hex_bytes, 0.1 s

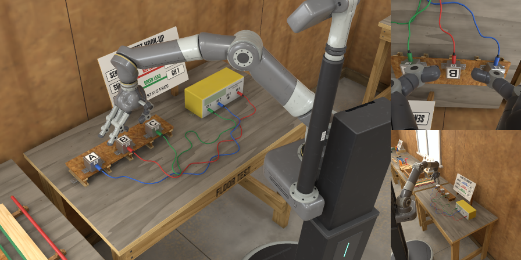R -228 1051 1307, 0 100 0, -73 0 -69, 48, tips 0 -37 158, 30 124 157, 0 35 160, -30 121 160. Base. Camera 1278, 0 63 77, 100 0 0

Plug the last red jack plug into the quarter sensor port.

done
